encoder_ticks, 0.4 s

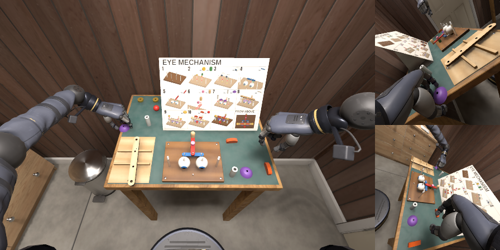R joints 61 85 -68 130 95 -51 -19, 389 -249 1034, 0 0 -100, 50 87 0, 13, tips 15 27 124, 15 67 126, 6 43 74, -10 40 66, -21 39 60. L joints 60 40 -71 45 122 -77 -100, 583 289 870, -1 -16 -99, 1 99 -16, 33, tips 15 -14 125, 15 -80 126, 6 -44 74, -9 -40 66, -21 -39 60. Torso joints 767. Base. Head 0 52. Camera 125 0 1471, 61 0 -79, 0 -100 0
2738,3011,1279,3528,3128,1467,1828,13,15,27,124,15,67,126,6,43,74,-10,40,66,-21,39,60,2729,2500,1243,2558,3436,1177,910,33,15,-14,125,15,-80,126,6,-44,74,-9,-40,66,-21,-39,60,767,0,0,2048,2049,2641

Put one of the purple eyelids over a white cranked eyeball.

2738,3010,1279,3528,3128,1467,1829,13,16,27,124,15,67,126,6,43,74,-10,40,65,-21,40,60,2730,2499,1242,2556,3436,1177,910,22,15,-21,125,15,-70,126,6,-44,74,-9,-40,66,-21,-39,60,767,0,0,2048,2048,2639
